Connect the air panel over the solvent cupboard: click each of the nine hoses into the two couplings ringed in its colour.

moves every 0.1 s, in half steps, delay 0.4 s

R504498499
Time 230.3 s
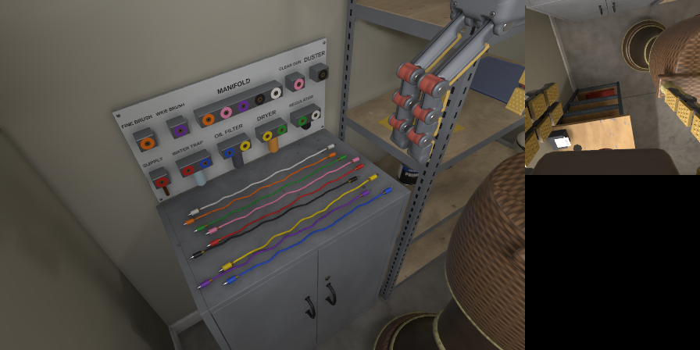C543 R541555320500600499593501536132e640463347

hold
R506496501
R506496501 B500502500
R508496501 B499503500
R508498501 B499503500
R510498504 B499503500
R513498504 B499505500
R513498506 B499506500
R513498506 B499506500
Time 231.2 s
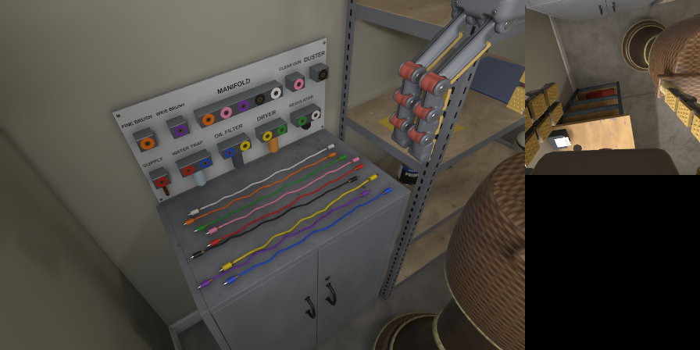C543 R541555320500600499593501536132e641463347

R513496506 B499506500
R517496507 B498507500
R519496509 B498508500
R519498509 B498509500
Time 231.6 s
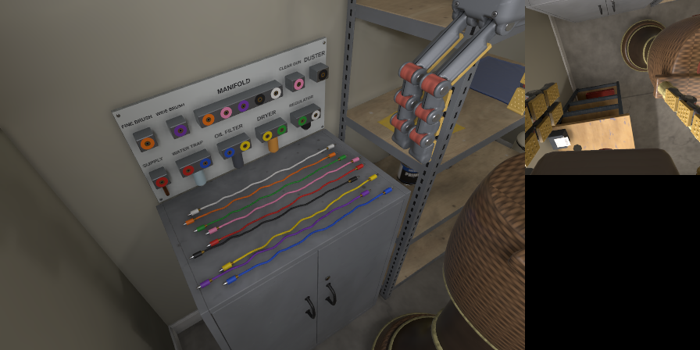C543 R542556320500600499593501536132e641463346

R519498509 B498510500
R519498509 B498511500
R520496511 B498511500
R522496512 B498511500
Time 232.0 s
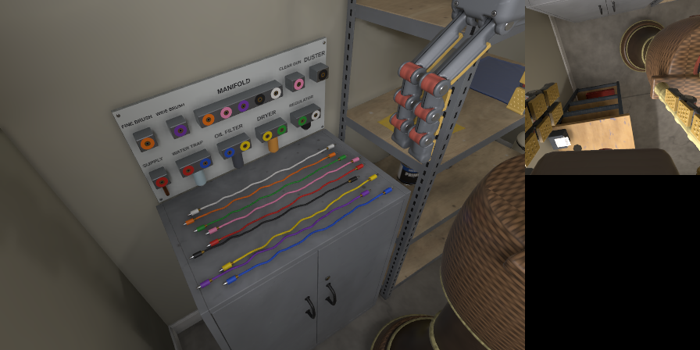C543 R542555320499600499593501536132e641464345

R526496514 B497512500
R526498514 B497513500
R526498512 B497513500
R524498512 B497513500
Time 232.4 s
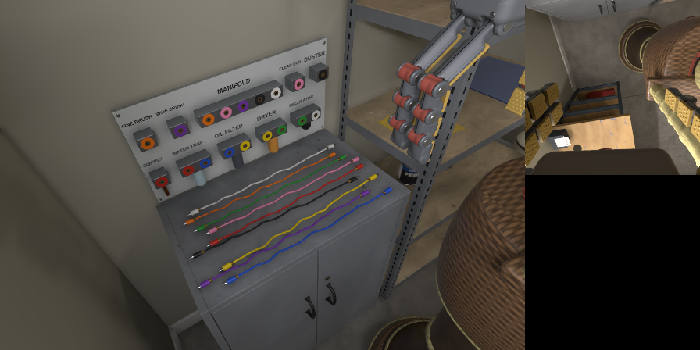C543 R541555320500600499593501536132e642464343

R526496514 B497514500
R528496515 B497515500
R530498517 B497515500
R530498517 B497515500
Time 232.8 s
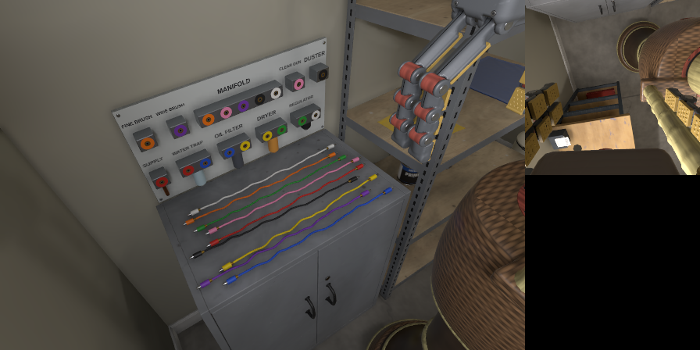C543 R542555320499600499593501536132e642465342

R532498517 B497516500
R532498517 B497516500
R530496517 B496516500
R530498517 B496517500
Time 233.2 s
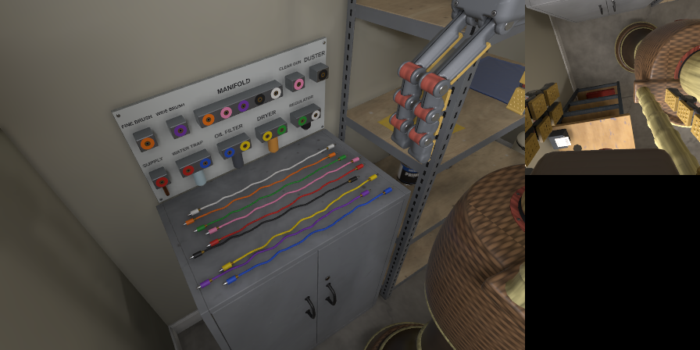C543 R541555320499600499593501536132e644467338

R532496517 B496517500
R532498517 B497517500
R534498518 B497517500
R533496520 B496518500
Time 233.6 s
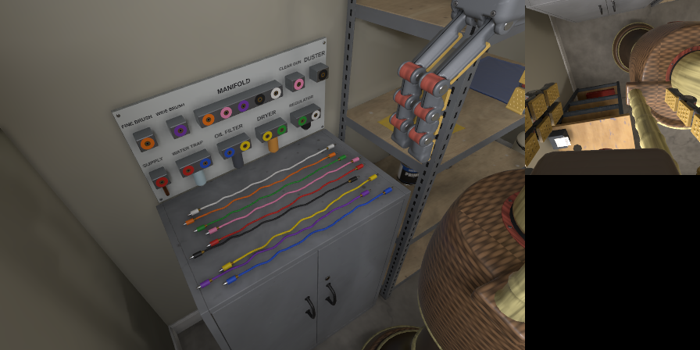C543 R542555320499600499593501536132e644469333

R533496520 B496518500
R534498518 B496518500
R534498518 B496517500
R533498520 B496517500
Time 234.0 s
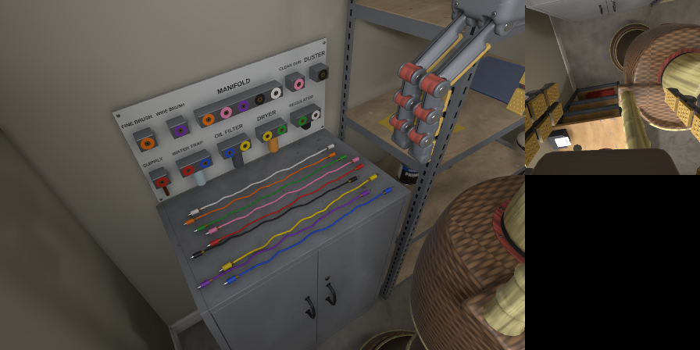C543 R542555320499600499593501536132e645472328

R533496520 B497518500
R533498520 B497518500
R531498519 B496518500
R531498519 B496517500
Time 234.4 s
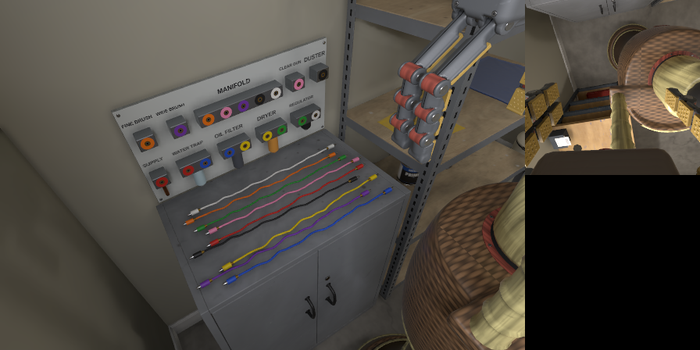C543 R542555320499600499593501536132e646475320

R532496517 B496517500
R532498517 B496517500
R531498519 B496517500
R529498519 B497517500
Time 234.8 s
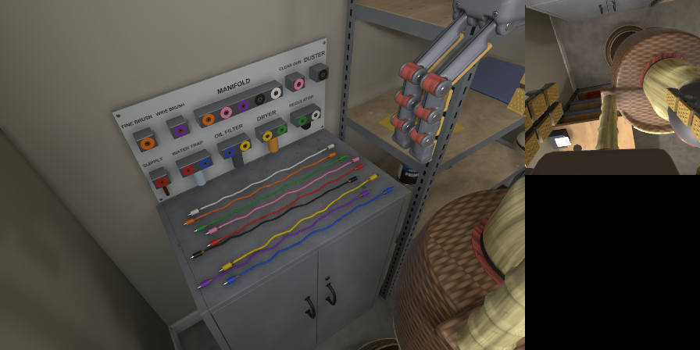C543 R542555320499600499593501536132e646479311

R527498519 B497516500
R527498519 B497516500
R528498517 B497516500
R528496517 B497516500
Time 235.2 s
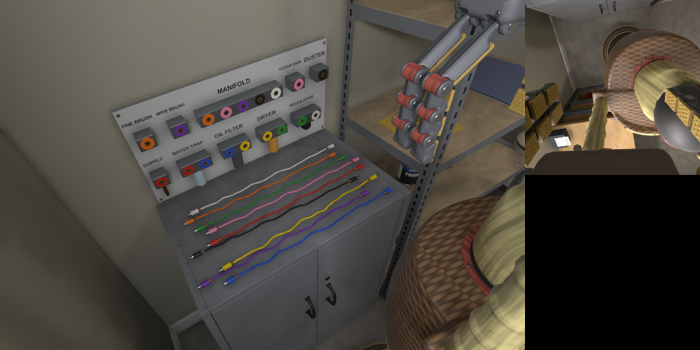C543 R542555320499600499593501536132e645481302

R526498516 B497515500
R526498516 B497514500
R524498516 B497514500
R524498516 B497514500
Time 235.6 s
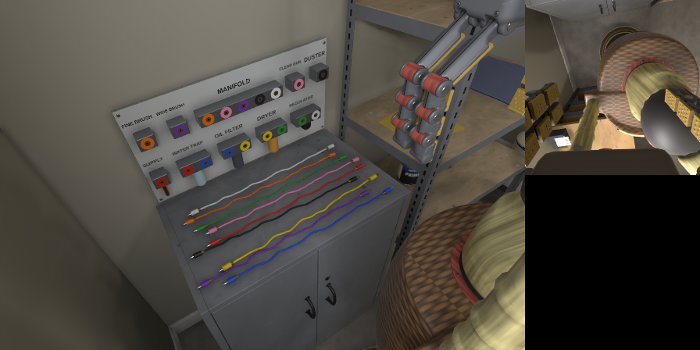C543 R542555320499600499593501536132e641486285

R522498516 B497513500
R522498516 B497512500
R522498516 B497512500
R520498513 B497512500
